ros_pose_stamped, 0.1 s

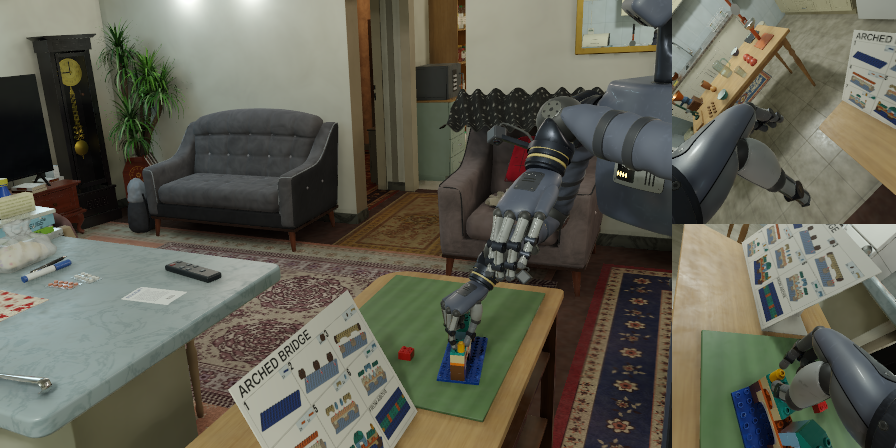R 409 -204 107, 11 3 -99, 99 12 12, 9, tips 14 31 124, 15 65 125, 7 45 63, -10 43 57, -22 41 52. L 532 162 446, 0 0 -100, -91 -42 0, 96, tips 15 12 123, 21 -106 124, 4 -106 125, -13 -107 122, -28 -104 102. Base. Camera 1083 935 792, -31 -90 -29, -94 35 -6
right_pose: {position: {x: 0.4090, y: -0.2040, z: 0.1069}, orientation: {x: 0.660, y: 0.749, z: 0.049, w: 0.033}}
right_gripper: {position: 0.0093}
right_thumb: {thumb_x: 0.0144, thumb_y: 0.0308, thumb_z: 0.1235}
right_index: {index_x: 0.0150, index_y: 0.0650, index_z: 0.1251}
right_middle: {middle_x: 0.0068, middle_y: 0.0451, middle_z: 0.0634}
right_ring: {ring_x: -0.0102, ring_y: 0.0426, ring_z: 0.0565}
right_little: {little_x: -0.0218, little_y: 0.0412, little_z: 0.0517}
left_pose: {position: {x: 0.5316, y: 0.1619, z: 0.4457}, orientation: {x: 0.844, y: -0.537, z: 0.001, w: 0.000}}
left_gripper: {position: 0.0960}
left_thumb: {thumb_x: 0.0151, thumb_y: 0.0120, thumb_z: 0.1231}
left_index: {index_x: 0.0211, index_y: -0.1057, index_z: 0.1242}
left_middle: {middle_x: 0.0040, middle_y: -0.1062, middle_z: 0.1253}
left_ring: {ring_x: -0.0125, ring_y: -0.1069, ring_z: 0.1215}
left_little: {little_x: -0.0281, little_y: -0.1044, little_z: 0.1022}
base: {forward: 0.0000, left: 0.0000, turn_left: 0.000}

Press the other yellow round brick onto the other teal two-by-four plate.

right_pose: {position: {x: 0.4112, y: -0.2028, z: 0.1077}, orientation: {x: 0.664, y: 0.747, z: 0.003, w: 0.003}}
right_gripper: {position: 0.0141}
right_thumb: {thumb_x: 0.0153, thumb_y: 0.0275, thumb_z: 0.1239}
right_index: {index_x: 0.0150, index_y: 0.0670, index_z: 0.1250}
right_middle: {middle_x: 0.0068, middle_y: 0.0441, middle_z: 0.0674}
right_ring: {ring_x: -0.0102, ring_y: 0.0416, ring_z: 0.0605}
right_little: {little_x: -0.0217, little_y: 0.0405, little_z: 0.0553}
left_pose: {position: {x: 0.5324, y: 0.1617, z: 0.4452}, orientation: {x: 0.844, y: -0.537, z: 0.000, w: 0.000}}
base: {forward: -0.0001, left: -0.0001, turn_left: 0.000}
